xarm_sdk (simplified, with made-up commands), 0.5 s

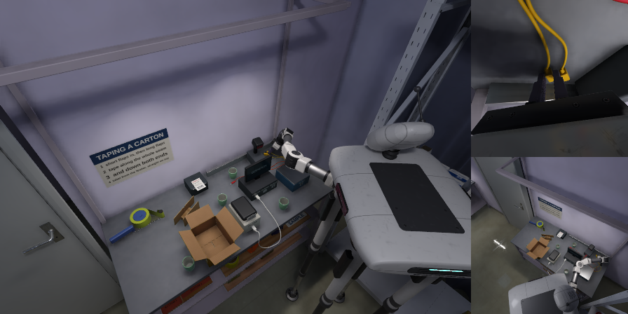R 832 391 23, 14 46 -87, -93 36 4, 16. Base. Camera -581 551 1253, 73 5 -68, 6 -100 -1
arm.set_servo_cartesian([831.7, 391.5, 22.5, 177.1, 28.9, -112.7])
arm.set_gripper_position(126)
base.move(0.0, 0.0, 0.0)

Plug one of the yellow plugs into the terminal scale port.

arm.set_servo_cartesian([828.0, 392.1, 15.4, 179.4, 29.1, -111.6])
base.move(0.1, 0.1, 0.0)
